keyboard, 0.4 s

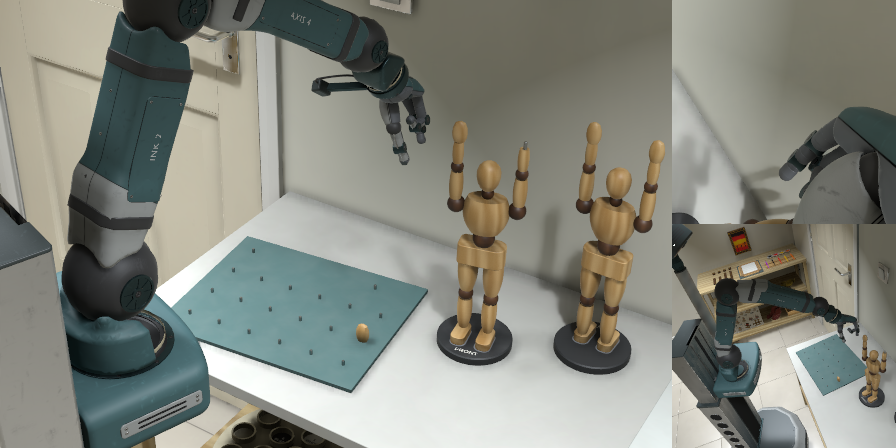R 120 823 1515, 24 97 -11, 43 0 90, 35, tips 15 12 124, 15 81 125, 6 43 75. Camera 1194, 0 54 84, 100 0 0

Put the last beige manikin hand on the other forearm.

> a47 f79 s17 i1 e1 j2
